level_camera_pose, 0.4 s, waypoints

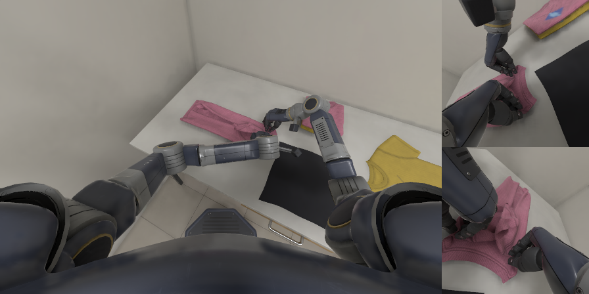R 237 591 442, -1 100 1, -83 -1 56, 0, tips 15 37 126, 22 52 126, 4 53 126, -12 49 122, -28 51 109. L 181 591 327, 0 100 0, -24 0 -97, 0, tips 14 -36 126, 22 -51 126, 4 -52 126, -13 -49 122, -28 -52 109. Base. Head 0 60. Camera 1409, 0 87 50, 100 0 0
R559648360499600501417499556000t500500500i500500500m500500500r500500500l500500500 L545648332500600500476500403000t500500500i500500500m500500500r500500500l500500500 B500500500 E500500

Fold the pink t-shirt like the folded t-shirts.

R560649360500600500417500556000t504537482i497479490m501489494r500498500l500498500 L545649332500600500476500403000t506459479i497520490m501510494r500502500l501503500 E500499
